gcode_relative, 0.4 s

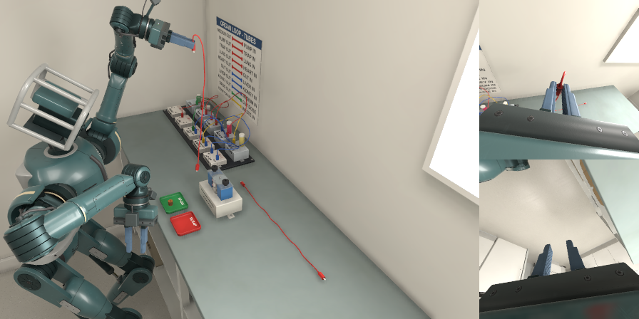R 339 -277 173, 0 -41 -91, 100 0 0, 29. L 445 151 624, 93 12 -34, 13 -99 0, 13. Base. Camera 657 -1011 973, -4 83 -55, 100 6 2

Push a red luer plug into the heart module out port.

T2 G91 G1 X0.0 Y0.0 Z0.0 A0.0 B0.0 C0.0 S0.0
M100 (base) -11.7 15.8 8.4
